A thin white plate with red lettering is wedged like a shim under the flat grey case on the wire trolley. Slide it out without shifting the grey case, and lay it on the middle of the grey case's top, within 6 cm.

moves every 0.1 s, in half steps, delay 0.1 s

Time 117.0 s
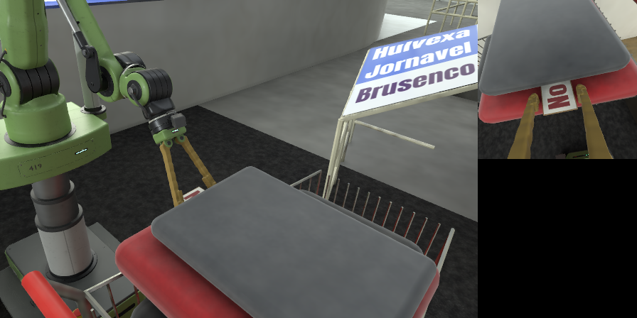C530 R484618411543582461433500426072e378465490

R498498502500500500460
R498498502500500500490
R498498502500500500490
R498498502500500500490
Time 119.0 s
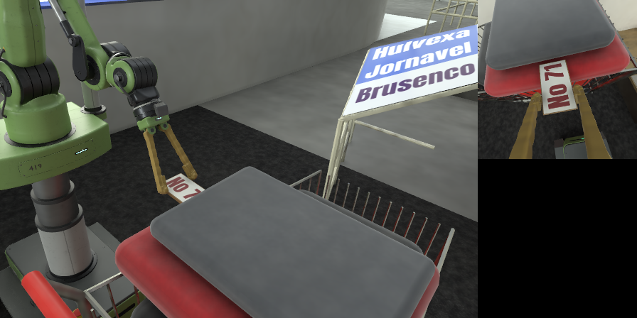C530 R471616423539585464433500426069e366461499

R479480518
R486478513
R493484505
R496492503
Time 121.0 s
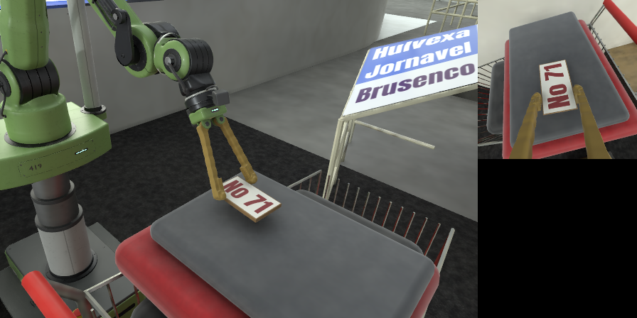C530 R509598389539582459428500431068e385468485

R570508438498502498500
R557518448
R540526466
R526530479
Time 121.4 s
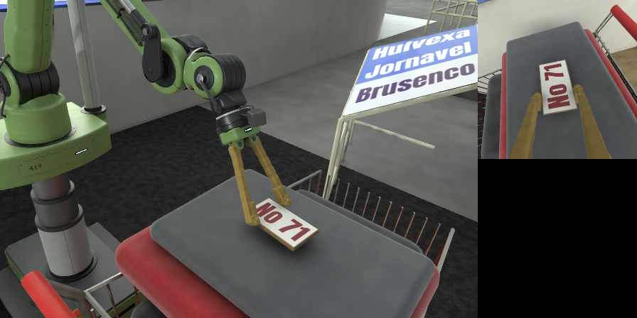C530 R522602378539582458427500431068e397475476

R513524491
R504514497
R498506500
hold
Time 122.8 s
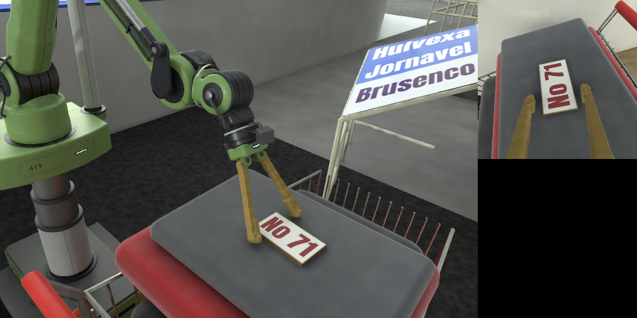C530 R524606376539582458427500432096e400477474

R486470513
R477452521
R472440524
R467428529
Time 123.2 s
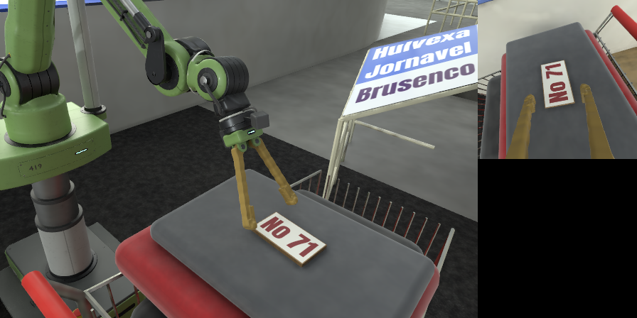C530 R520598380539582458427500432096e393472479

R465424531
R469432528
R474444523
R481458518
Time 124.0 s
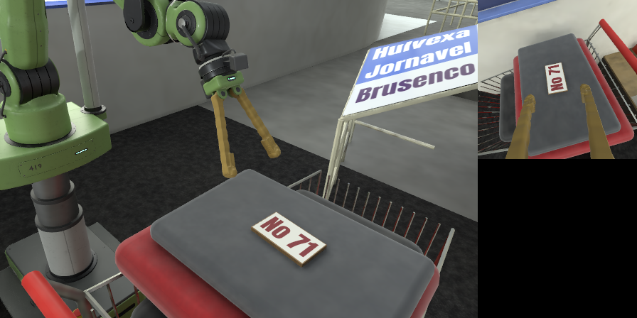C530 R512580387539582458427500432096e379465489

hold
hold
hold
hold
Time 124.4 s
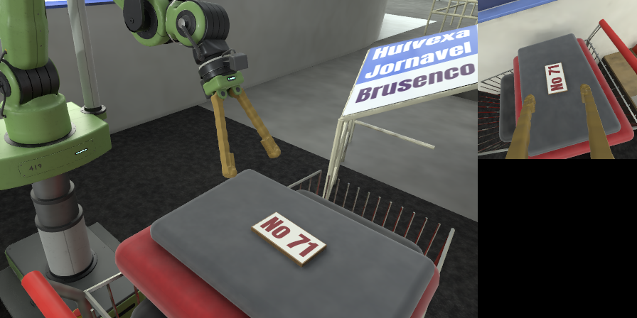C530 R512580387539582458427500432096e379465489

hold
hold
hold
hold
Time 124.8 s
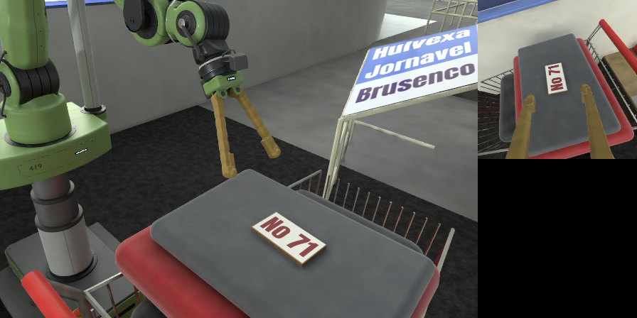C530 R512580387539582458427500432096e379465489

done
